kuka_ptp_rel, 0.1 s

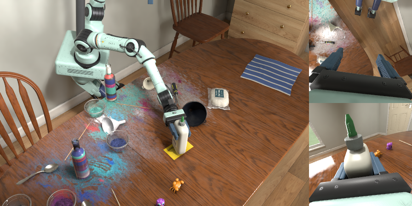R joints 18 59 -50 59 -117 28 -20, 436 -761 126, 31 -94 -14, -95 -32 1, 50. L joints -55 24 -8 57 -17 107 41, 297 -25 428, 0 0 -100, 0 100 0, 94. Torso joints 282. Camera 273 -1636 1137, 3 73 -68, 100 -2 2

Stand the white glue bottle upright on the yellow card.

R: PTP_REL {A1 0.10, A2 0.33, A3 0.06, A4 -0.21, A5 0.15, A6 0.14, A7 0.01}
R: GRIP(46.3)
